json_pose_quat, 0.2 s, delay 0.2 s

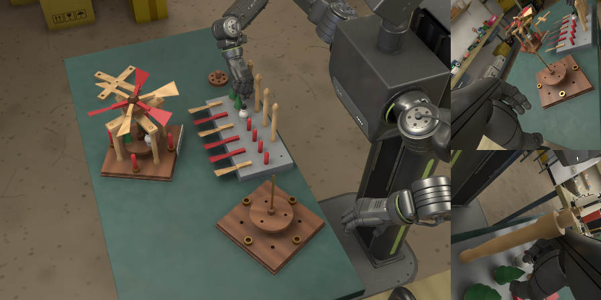R 332 -275 90, 24 10 -97, -37 93 0, 18, tips 13 18 104, 13 61 105, 6 36 62, -8 34 55, -18 32 50. L 294 371 265, 0 0 -100, -71 70 0, 36, tips 12 -15 104, 18 -63 105, 3 -64 105, -10 -64 102, -23 -66 92. Base. Camera 764 866 1233, -21 -62 -75, -94 33 -1
{"right": {"position": [0.332, -0.275, 0.090], "rotation": [0.129, -0.189, 0.973, 0.024], "gripper": 0.018, "thumb": [0.013, 0.018, 0.104], "index": [0.013, 0.061, 0.105], "middle": [0.006, 0.036, 0.062], "ring": [-0.008, 0.034, 0.055], "little": [-0.018, 0.032, 0.050]}, "left": {"position": [0.294, 0.371, 0.265], "rotation": [0.001, -0.384, 0.923, -0.002], "gripper": 0.036, "thumb": [0.012, -0.015, 0.104], "index": [0.018, -0.063, 0.105], "middle": [0.003, -0.064, 0.105], "ring": [-0.010, -0.064, 0.102], "little": [-0.023, -0.066, 0.092]}, "base": [0.000, 0.000, 0.000]}

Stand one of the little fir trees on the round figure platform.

{"right": {"position": [0.336, -0.272, 0.074], "gripper": 0.009, "thumb": [0.013, 0.025, 0.104], "index": [0.012, 0.055, 0.105]}, "left": {"ring": [-0.010, -0.065, 0.102]}}
